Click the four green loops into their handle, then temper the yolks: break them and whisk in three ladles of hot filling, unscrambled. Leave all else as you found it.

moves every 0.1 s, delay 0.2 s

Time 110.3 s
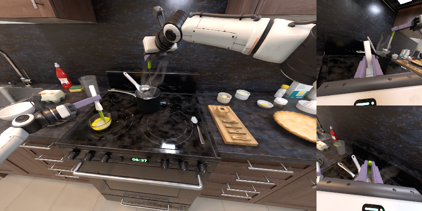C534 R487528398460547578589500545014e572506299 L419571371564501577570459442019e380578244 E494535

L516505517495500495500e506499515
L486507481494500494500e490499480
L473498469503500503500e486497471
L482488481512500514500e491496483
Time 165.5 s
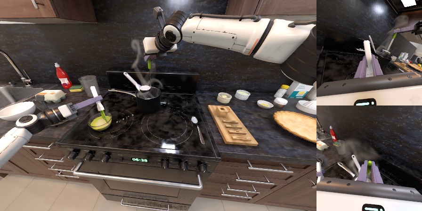C534 R487528398460547579589500545014e572506299 L422572373564501577567452444019e383580247 E494535

R482497488500496500500 L507511504487501484500
R480499487499495500500 L514502515498500498500
R476500484500494500500 L509489514513500516500
R472500481500493500500e492497499 L491492491506500508500e493495492
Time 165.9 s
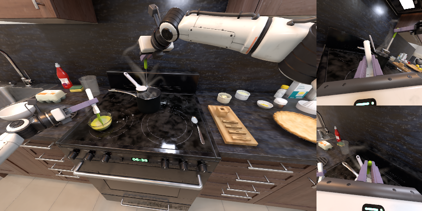C534 R480527393456547576587500550014e570506299 L420574370565500576564445446019e382580245 E494535

R469502479500492500500e490497500 L478501474493500492500e484494473
R467503478500492500500e490500501 L499504498493500491500e498499498
R468506478500493501500e490502502 L525501528
R471509481500493501500e490502502 L511497513506500507500
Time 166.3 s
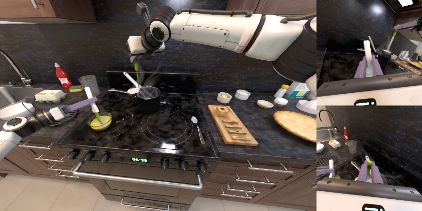C534 R467528385448548571581500559014e566505299 L416572367564501577567450445019e380579243 E494535

R471508480500492500500e489503502 L482495481509499512500
R468506475500491500500e488504502 L485503481498500497500
R469507477500492500500 L506511502487501483500
R475510484500493500500 L515503517497500497500
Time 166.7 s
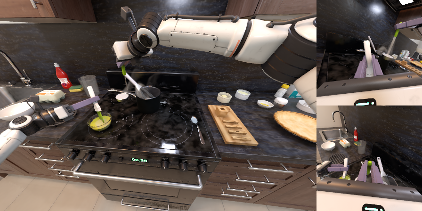C534 R453531376440547564573500568014e561507300 L417571368564501577571459442019e380579242 E494535

R478508485500494501500 L509490515512499515500
R481504484500495501500 L491493491506500508500
R484504487500496500500 L478502472494500493500
R487504491500497500500 L494504491494500492500
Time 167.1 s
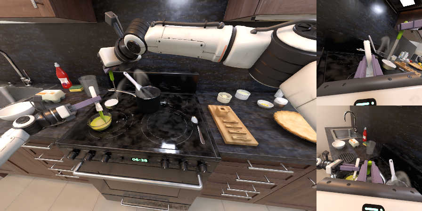C534 R442535367434547558566500575014e556509300 L421571372564501577570460441019e381579244 E494535

R492502494500498500500 L518502521
R498501499 L520500523500500500500e510500521
Le502498506
L499500499
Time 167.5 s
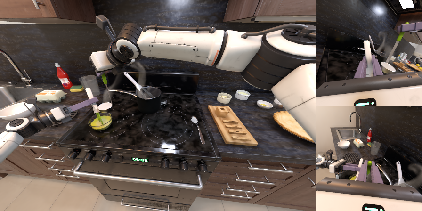C534 R437536364432547555563500578014e554509300 L422572372565500576566451444019e383580246 E494535

hold
hold
hold
hold
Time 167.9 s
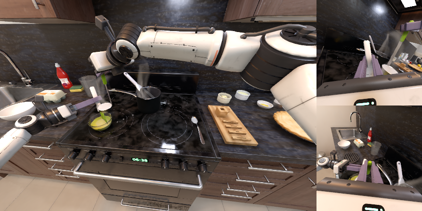C534 R437536364432547555563500578014e554510300 L422573373564501577567451445019e383580246 E494535

hold
hold
hold
R491496492506495495500 L493502491497501496500
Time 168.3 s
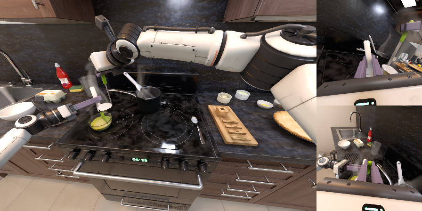C534 R437536364432547555563500578014e554510300 L422573373564501577567451445019e383580246 E494535

R482492483513491489500e485488493 L486504481495501493500
R479492479516491488500e484485491 L482497478502500502500
R482494480515492490500e487488492 L484489483511500512500
R489497485510494493500e492492494 L503490506512500515500
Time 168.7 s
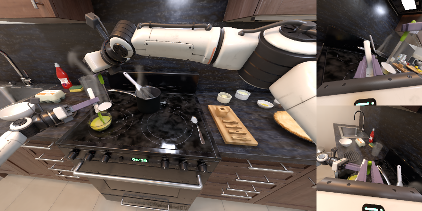C534 R432534359432547556555483582014e549506298 L418574368564500576564446446019e380579240 E494535

R493499490506495496500 L522496528508500510500
R495500493505496497500 L527502531498500497500
R496499493505497497500 L518507519487500485500
R495499491505497497500 L497510493486499483500e494498492
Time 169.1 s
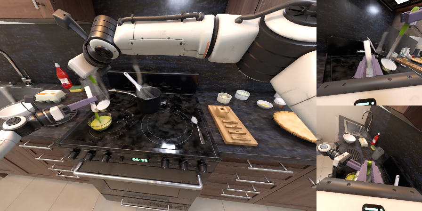C534 R428533353432546557546467582014e547503297 L420570371565500576572465439019e382580245 E494535

R495500491505497497500 L479509472491499489500
R496500492506497497500 L474499469502500503500
R496500492506498497500 L483488483512501514500
R497500492505498497500 L512489516510501512500
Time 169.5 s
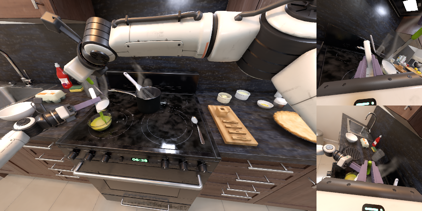C534 R426533350431545557540459582014e546502295 L420574369564500577563442448019e381580243 E494535

R497500492505497497500 L533497539503501503500
R497501493505497497500 L512506512493500492500
R497502492505497498500 L481511474488499487500
R495500489506497498500 L482500479503499503500e489498480
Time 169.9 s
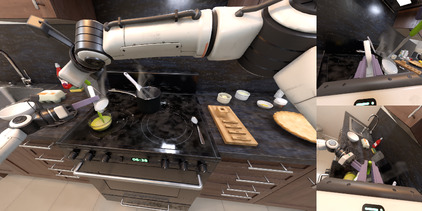C534 R424533346431543558535449579014e544500294 L423571374565500576568456441019e383580246 E494535

R496501491506497497500 L504489507516501518500
R499502495505497497500 L518498521503501503500
R499502493505497498500e499495496 L515510515486500483500
R497501490506497498500e499495496 L490502488493499492500
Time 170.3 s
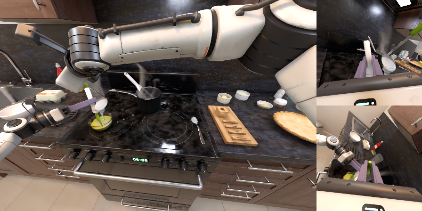C534 R422534343430541558529441576014e544499293 L420571371565500576570462440019e382580246 E494535

R497501491506498497500 L472490470507499509500
R498502491505498497500 L497490499509500511500
R499503492505497498500 L529497533503501503500
R500504495506497498500 L514507513493500492500e505500511
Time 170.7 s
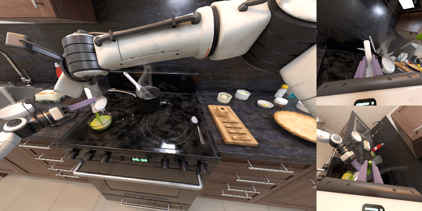C534 R421535339429538559524435572014e544498292 L416571367564501577569454444019e379579240 E494535

R499503493506497498500 L482511475489499487500e486498473
R496501487506497498500 L481500478503500503500e491499481
R498502490506497498500 L503490506516501519500e505501509
R501504495505497498500 L518498521503501504500e510501520
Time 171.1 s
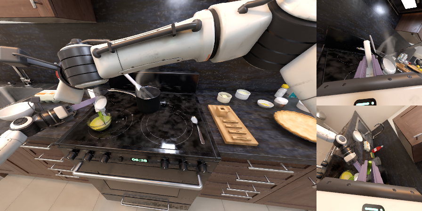C534 R421536335427535559518427566014e544498293 L417573367564501577566447446019e380579241 E494535

R500504494505497498500 L516509515485500483500
R499504491506497498500 L490502488493499491500
R499504491506498498500 L472490470508499509500
R500504491506497498500 L497491499509500511500
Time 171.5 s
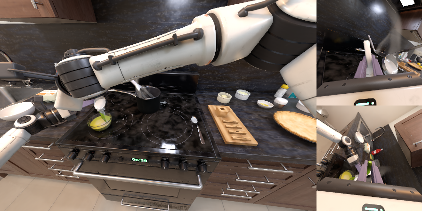C534 R420538331425533558513422561014e543498292 L422573372565500576564446446019e382580244 E494535

R500504492506497498500 L528497533503501503500
R502506496506498499500 L514506513493501492500e505500511
R501505493506497499500 L482511475489500487500e485497472
R498504489506497498500 L482501478503500503500e490499480
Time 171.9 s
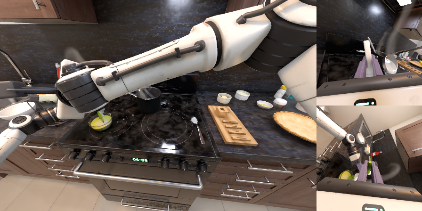C534 R420540328424529558509416554014e543499293 L423571374565500576568455442019e383580246 E494535

R500505491506497498500 L503490506516500519500
R504509491509496498500 L517498521503500504500
R504511487512494498500 L515509515486500483500
R503514483514493498500e502509506 L490502488493500491500
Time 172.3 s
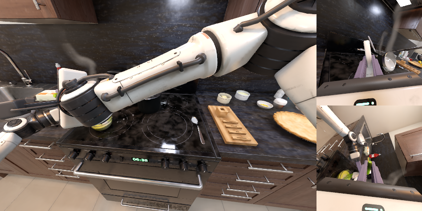C534 R421542324422525557504411546014e544501294 L420571371565500576571463440019e382580246 E494535

R505516483515493498500 L472490470507500509500
R506517483516493498500 L497490498509500511500
R507518485516493498500 L529497533503500503500
R509520489515492499500 L514507514493500492500
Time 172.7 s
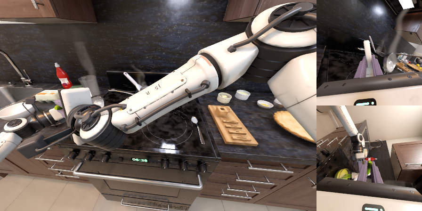C534 R422548318417517554499404528014e545505297 L416571367564501577568454443019e380579240 E494535

R509519489515492500500e505518508 L482511475488500486500e486498473
R507517487515493500500e503517507 L482502478499500499500
R507516491513494500500e502516506 L502492504512500514500
R507511498508497500500 L509493513511500513500
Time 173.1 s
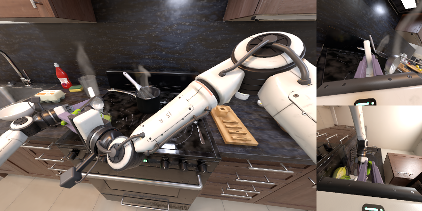C534 R426556312412506546496400504014e546512300 L418573368564501577564445447019e380579242 E494535

hold
L499499499
hold
hold
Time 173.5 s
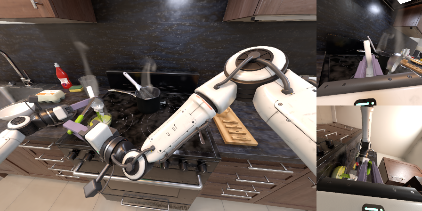C534 R428561310409500542496400491014e547517302 L419571370564501577571461441019e382580244 E494535

hold
hold
R499500500501499500500 L492500490497500496500
R499500501 L488502484494500492500
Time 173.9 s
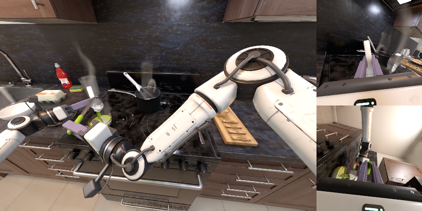C534 R428561310409500542496400491014e547517302 L419571370564501577571461441019e382580244 E494535

L499507495490501488500
R500500500 L514509513490501488500
L521501525499500498500
R500498500 L518492524508499510500
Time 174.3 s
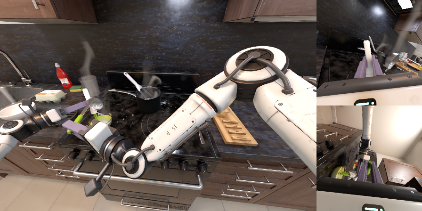C534 R428561310409500541496401491014e547517302 L417573367565500576566448445019e380580241 E494535

R500489499 L501489505512499515500
R500483499 L484493483511500514500
R499496499 L476499472502500503500e484496473
R500512500 L480504475492500490500e485495475
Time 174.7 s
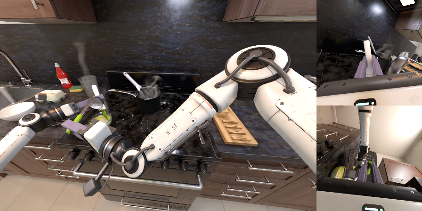C534 R428559310409500541496401491014e547516302 L423571374564500577570458442019e384580248 E494535

R500503501 L499509495488501485500
R500488501e502490497 L517510516490501487500
R501497500e499495498 L520499523503500503500
R499510501498501501500e494507501 L512488517514499517500
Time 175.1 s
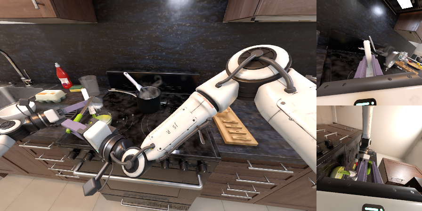C534 R428558310409500541496401491014e548514301 L418573367565500576564447445019e381580243 E494535

R491494511486507501500e494494497 L493492495507499509500
R484470521473513500500e493470487 L476502472494500493500
R483461527467515501500e494462482 L486504481492500490500
R488463534466516504500e495468483 L515502515496501495500
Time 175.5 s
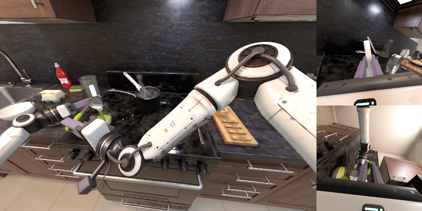C534 R425556314412507548496400507014e545509299 L419571369564501577570457442019e379579240 E494535

R493467542466517507500e495474484 L530500536499501499500
R500470550463518510500e498485490 L508497511506500507500
R507472554460519514500e504509506 L478494476511499513500
R518481557459521519500e511529520 L481501477500499501500
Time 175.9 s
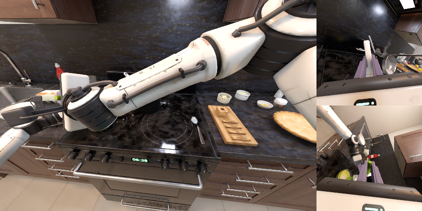C534 R420540330424530558511418557014e543498292 L424572374565500576566451443019e383579247 E494535

R530496561459522522500 L505512501486500483500
R535506555465519523500 L516506517494501492500
R533509540473516520500 L513491518512500514500
R521499520484510513500 L494490495509500511500
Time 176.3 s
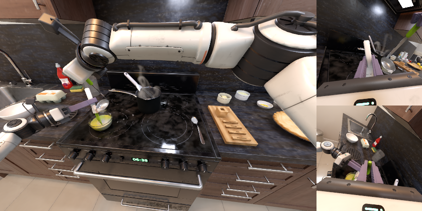C534 R430534356431546556550475583014e550511300 L420574370565500576564445446019e382580245 E494535

R508488506 L476500471495500494500
R500495499500501500500 L492504490492500489500
R498509498 L524502527e513500528
R501506502 L517498520504500506500e507499518
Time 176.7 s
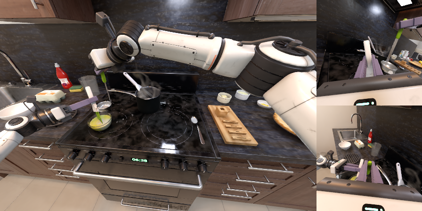C534 R437533364430547554562500579014e554514302 L417571367564501577568454443019e380579241 E494535

R502491502e498494497 L484495483510499514500e490498482
R498493497 L481501476501500501500e489499479
R498508497 L502511498486501483500
R509512509499503500500 L515506517494500492500
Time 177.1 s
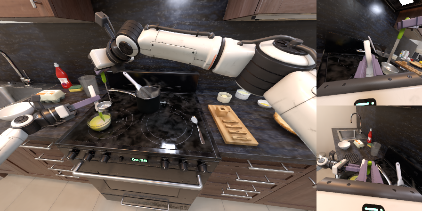C534 R437533364430546555562500578014e554513301 L419571369564501577571461441019e380579243 E494535

R519501515499505500500 L514491519512500514500
R523492515500506500500 L495490496509500511500
R525490517500506500500 L476500471494499494500
R528491520500507500500e514494498 L493505490491500490500
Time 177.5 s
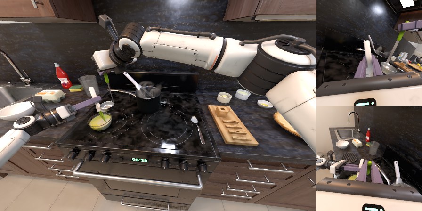C534 R442535368434547558566500575014e557513302 L422570373565500576570461440019e382580245 E494535

R531490522500508500500e513492497 L525502528497501495500
R534492525500509500500 L517497520505500505500
R534493524500508500500 L484494483511499513500e489496482
R531491520500508500500 L480501477501500501500
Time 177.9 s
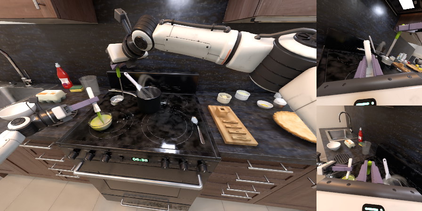C534 R455530377441547565574500567014e563510301 L423571374565500576566451443019e383580247 E494535

R531492520500508500500 L503511498486501483500
R534497525500509500500 L516506516494500492500
R535498524500508500500 L513491519512500514500
R530497519500507500500 L494491496509500511500
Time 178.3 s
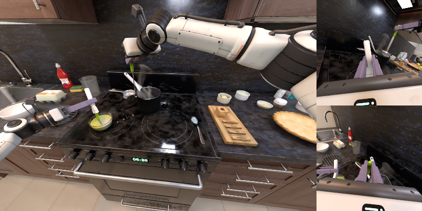C534 R469528387449547572582500558014e568510301 L420574370565500576564445446019e382580245 E494535

R525499516500506500500e507498498 L476501471494499494500
R521501514500506500500 L488505485492500491500
R518500511501505500500 L516502518498501497500
R513502509 L523501525
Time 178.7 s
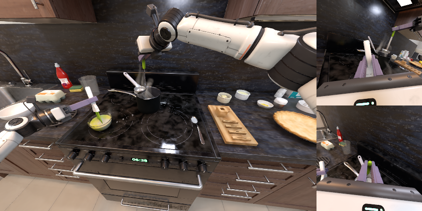C534 R482527396457547577587500549014e571510301 L416572366564501577568452445019e380579241 E494535

R505502504 L510500511
hold
L499499499
hold
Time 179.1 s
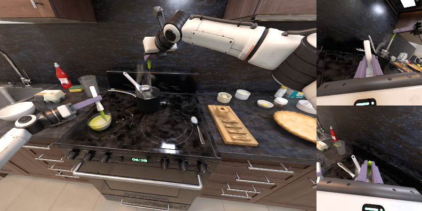C534 R486528399459547578589500546014e572511300 L422572373565500576567451444019e383580246 E494535

hold
hold
L500500500
hold
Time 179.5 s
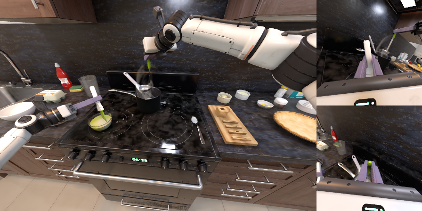C534 R486528398459547579589500546014e572511301 L422572373564500576567451444019e383580247 E494535

hold
hold
hold
hold
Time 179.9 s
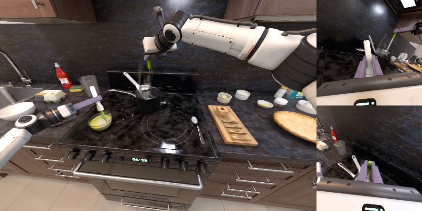C534 R486528398459547579589500546014e572511301 L422572373564500576567451444019e383580247 E494535

hold
hold
hold
hold
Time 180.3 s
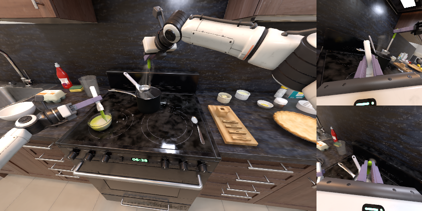C534 R486528398459547579589500546014e572511301 L422572373564500576567451444019e383580247 E494535

hold
R522500501499502500500 L493504491497500496500e493497490
R543500502499505500500 L486506482494500494500e489497481
R554500502499505500500 L483497478502500502500e489497480
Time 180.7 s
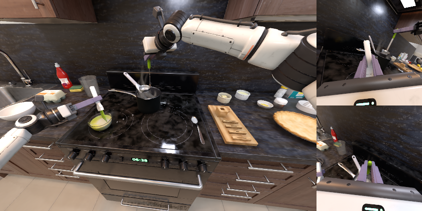C534 R487528398460547579589500546014e575511300 L422572373565500576566450444019e382579245 E494535

R556501502499505500500 L485489484511500512500
R556503503500505500500 L503491506512501515500
R556505502500506500500e534504486 L522496527509501510500
R557506502500506500500e533503484 L527502530498500497500
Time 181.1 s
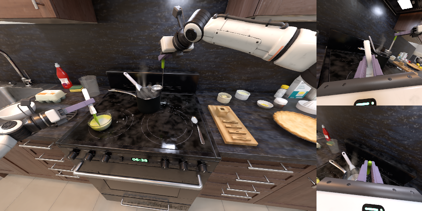C534 R511528400466547581592501538014e591513296 L415571366564500577570459442019e380579241 E494535

R556505500500505500500e531507485 L518507519487499485500
R555505498499505500500e530508483 L497509493485499484500
R555506498499505500500e528508482 L478509472490499489500
R555506497500505499500e527509481 L474498470503500502500
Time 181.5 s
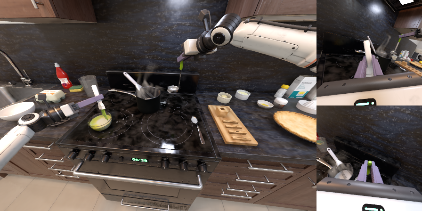C534 R533530400472547584595500531014e602514290 L424572375565500576567453443019e384580249 E494535

R555507497500505499500e525510481 L484488483513501514500
R556508498500505500500e523510480 L511490516510501512500
R556509497500505500500 L532497539502500503500
R555509496500505500500 L512506512493500492500
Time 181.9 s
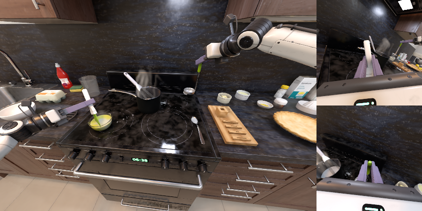C534 R561534399480548586597500523014e617520280 L416571367564500577569457442019e381579243 E494535

R555508495500505500500 L481510474489499487500
R553505492500505500500 L482500479503500503500
R554508493500505500500e514507482 L504490506516501519500
R557513496499505500500 L517498521503500504500
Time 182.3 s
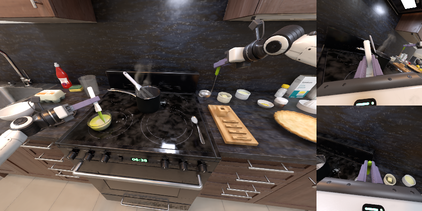C534 R585537397486547587599500516014e625525272 L417573367564501577566447446019e380580241 E494535

R555511494500505500500 L515509515485500483500
R547510492500504500500 L490503488493500491500e492497488
R538514494500504500500 L472491470508500509500e482493471
R522520496 L498491499509500511500e498497500
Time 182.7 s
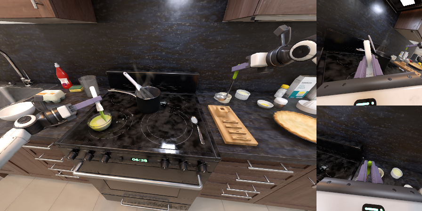C534 R606542395491548587600500510014e629528265 L422573373565501576565448445019e383580247 E494535

R508526499 L530497535503500503500e518502535
R502530503 L517504519496500495500
R500526500 L486508482492500491500
R497511496 L480505475495500494500
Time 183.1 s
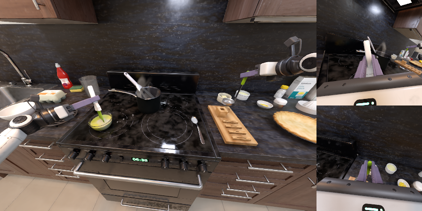C534 R617552393495548588600500506014e632532260 L424571375565500576569457441019e383579247 E494535

L493501490
R501502502
L501500501500500499500
hold
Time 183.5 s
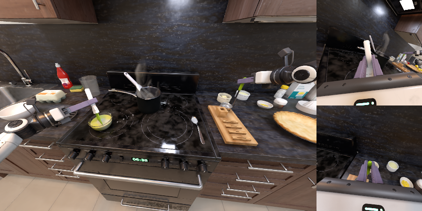C534 R617557393495548588600500506014e633533260 L418573368564501576566448445019e380579242 E494535

hold
hold
hold
L499500500
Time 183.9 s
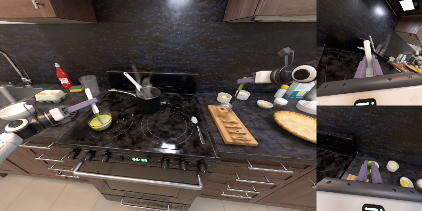C534 R617557393494548588600500506014e633533260 L418573368564500576565448445019e381580242 E494535

hold
hold
L500500500
hold
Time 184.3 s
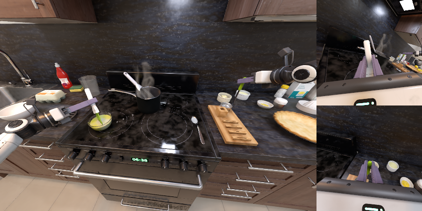C534 R617557393494548588600500506014e633533260 L418573368564500576565448445019e381580242 E494535

hold
hold
hold
hold
